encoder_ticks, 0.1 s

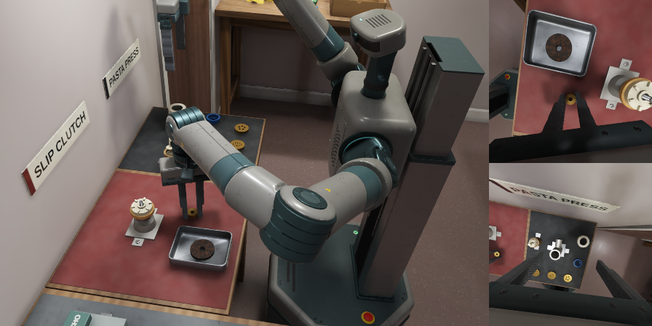R joints 140 5 -121 58 144 -100 43, 613 -38 252, 0 0 -100, 0 -100 0, 128. L joints 135 56 -121 116 114 -87 161, 503 333 16, 0 0 -100, 95 32 0, 25. Torso joints 446. Base. Camera 330 1034 770, 5 -77 -64, -99 -10 4
3643,2107,671,2710,3681,911,2543,128,3579,2687,669,3363,3345,1059,3875,25,446,0,0,2048

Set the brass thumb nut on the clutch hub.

3643,2107,671,2710,3681,911,2543,128,3579,2687,670,3362,3346,1058,3877,0,446,0,0,2048
